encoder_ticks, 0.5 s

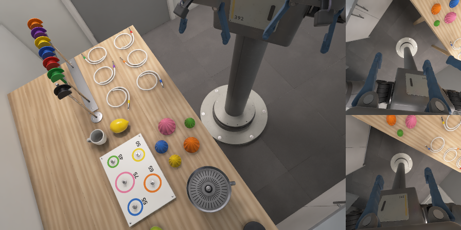R joints 127 33 -80 114 -95 129 -139, 327 -94 1260, 0 0 -100, 3 -100 0, 124. L joints 134 40 -81 113 -94 137 -146, 307 147 1301, 0 0 -100, 3 -100 0, 124. Camera 767 108 1782, -29 -29 -91, -44 88 -15
3491,2421,1142,3341,972,3514,465,124,3573,2504,1127,3336,978,3609,383,124

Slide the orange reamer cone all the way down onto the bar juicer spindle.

3473,2419,1128,3350,939,3483,490,94,3573,2504,1127,3336,978,3609,383,124
